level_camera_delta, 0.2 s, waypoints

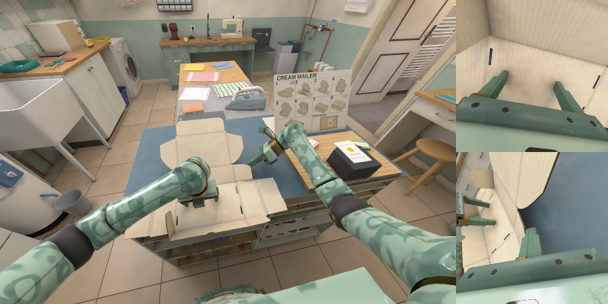R 84 496 404, -74 65 -16, 21 45 87, 0. L -94 509 256, -3 98 17, 98 0 19, 93. Base. Head -12 46. Camera 525, 0 72 70, 100 0 0

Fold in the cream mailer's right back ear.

R495486473519499503500 L499509499499500501501 B500500500 E504501
